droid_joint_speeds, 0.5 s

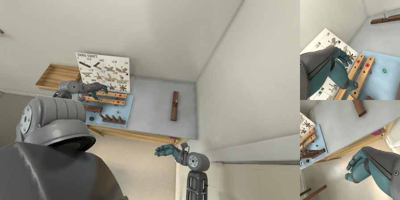R joints 14 14 -49 99 60 -88 55, 252 79 172, -87 36 -33, 46 37 -80, 10, tips 15 34 125, 21 59 125, 4 59 125, -12 60 122. L joints -54 1 62 120 68 -57 -37, 101 580 178, 1 0 -100, -95 -32 0, 57, tips 15 -10 124, 24 -83 126, 7 -83 125, -10 -40 66. Torso joints 552. Base. Head 61 62. Camera 192 56 878, 23 41 -88, 87 -49 0

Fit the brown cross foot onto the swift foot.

[0.00, 0.00, 0.00, -0.01, 0.00, 0.00, 0.00, 0.90, 0.000, 0.000, 0.000, 0.000, 0.000, 0.000, 0.000, 0.000, 0.000, 0.000, 0.000, 0.000, -0.10, -0.07, 0.04, -0.48, 0.16, 0.39, -0.03, 0.40, 0.000, 0.000, 0.000, 0.000, 0.000, 0.000, 0.000, 0.000, 0.000, 0.000, 0.000, 0.000, 0.002, 0.000, 0.000, 0.000, 0.00, 0.00]
